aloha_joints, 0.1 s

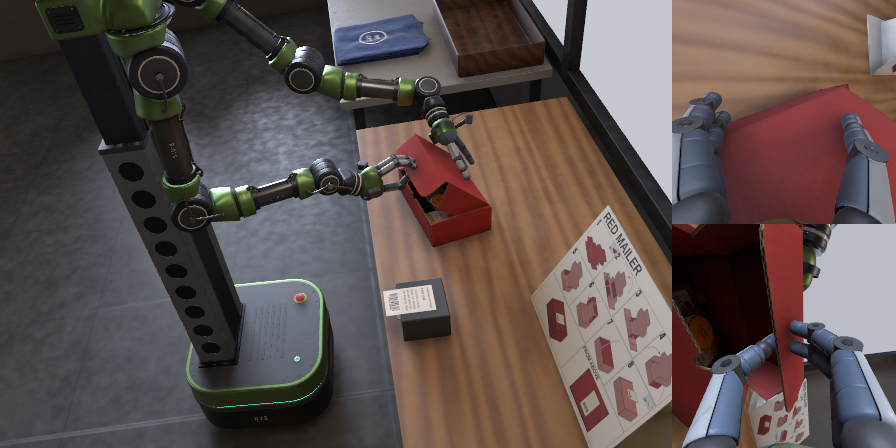R joints -18 -12 101 -4 -35 5, 586 -68 167, 96 26 7, -7 -2 100, 5, tips 0 -8 145, 12 14 147, -12 13 144. L joints -7 35 45 72 -66 59, 735 -15 106, 42 -44 -80, -15 -90 41, 126, tips 0 75 145, 12 -74 146, -12 -69 148. Torso joints 677. Base. Camera 544 -1429 1235, -10 74 -67, 99 0 -15
[-0.130, 0.605, 0.790, 1.264, -1.160, 1.034, 1.00, 0.000, 0.075, 0.145, 0.012, -0.074, 0.146, -0.012, -0.069, 0.148, -0.315, -0.212, 1.769, -0.067, -0.611, 0.081, 0.04, 0.000, -0.008, 0.145, 0.012, 0.014, 0.147, -0.012, 0.013, 0.144, 0.677, 0.000, 0.000, 0.000]

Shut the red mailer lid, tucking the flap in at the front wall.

[-0.139, 0.603, 0.786, 1.270, -1.135, 1.027, 1.00, 0.000, 0.075, 0.145, 0.012, -0.074, 0.146, -0.012, -0.069, 0.149, -0.329, -0.190, 1.782, -0.073, -0.741, 0.089, 0.19, 0.000, -0.024, 0.146, 0.012, 0.025, 0.147, -0.012, 0.028, 0.146, 0.677, 0.000, 0.000, 0.000]
